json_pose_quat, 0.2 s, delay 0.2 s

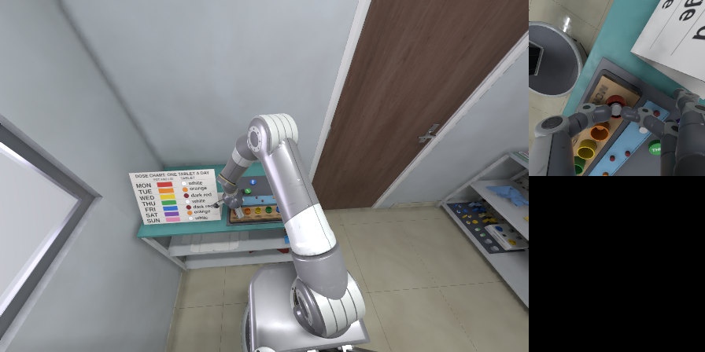R 524 256 53, 0 0 -100, 90 44 0, 12, tips 0 -20 158, 30 100 174, 0 16 160, -30 101 174. Base. Camera 17 149 920, 65 -6 -76, -10 -100 0
{"arm": {"position": [0.524, 0.256, 0.053], "rotation": [0.002, 0.531, 0.848, 0.000], "gripper": 0.012, "thumb": [0.000, -0.020, 0.158], "index": [0.030, 0.100, 0.174], "middle": [0.000, 0.016, 0.160], "ring": [-0.030, 0.101, 0.174]}, "base": [0.000, 0.000, 0.000]}

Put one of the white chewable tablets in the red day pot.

{"arm": {"position": [0.524, 0.256, 0.052], "gripper": 0.027, "thumb": [0.000, -0.028, 0.158], "index": [0.030, 0.112, 0.167], "middle": [0.000, 0.024, 0.161], "ring": [-0.030, 0.112, 0.167]}}
